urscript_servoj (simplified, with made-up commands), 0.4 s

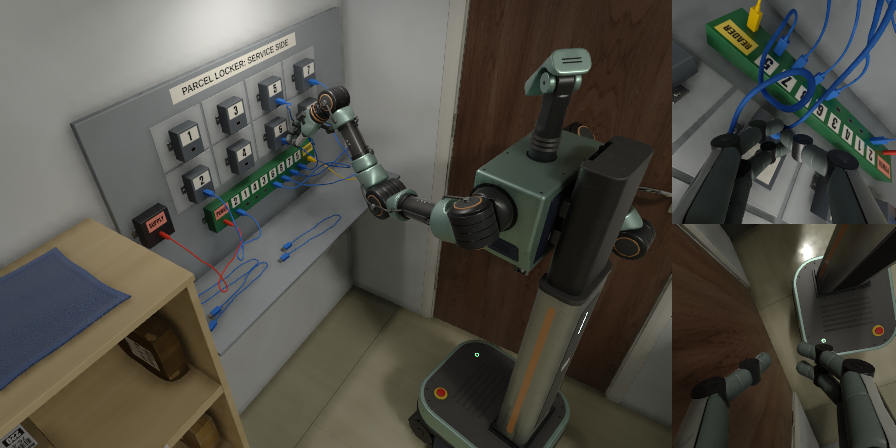R joints -50 5 136 2 -101 -77, 98 -259 664, -25 -4 -97, 14 99 -8, 27, tips 0 -23 145, 12 22 147, -12 21 146. L joints 65 -9 75 -20 -97 -43, 748 213 1128, 68 20 -70, -61 68 -40, 0, tips 0 5 143, 12 -9 146, -12 3 144. Torso joints 620. Base. Camera -344 1012 1849, 59 -52 -62, -69 -72 -5
right: servoj([-0.8689, 0.0937, 2.3796, 0.0377, -1.7632, -1.3510])
right: rq_move(200)
right: set_thumb([0.000, -0.023, 0.145])
right: set_index([0.012, 0.022, 0.147])
right: set_middle([-0.012, 0.021, 0.146])
left: servoj([1.1404, -0.1626, 1.3177, -0.3528, -1.6968, -0.7502])
left: rq_move(255)
left: set_thumb([0.000, 0.005, 0.143])
left: set_index([0.012, -0.009, 0.146])
left: set_middle([-0.012, 0.003, 0.144])
set_torso([0.620])
set_base([0.000, 0.000, 0.0000])

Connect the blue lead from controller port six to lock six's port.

right: servoj([-0.8598, 0.0862, 2.3761, 0.0311, -1.7720, -1.3569])
right: rq_move(201)
left: servoj([1.1582, -0.1471, 1.2553, -0.3449, -1.6439, -0.7327])
left: set_thumb([0.000, -0.023, 0.123])
left: set_index([0.012, 0.019, 0.130])
left: set_middle([-0.012, 0.023, 0.130])
set_base([0.000, 0.000, 0.0002])
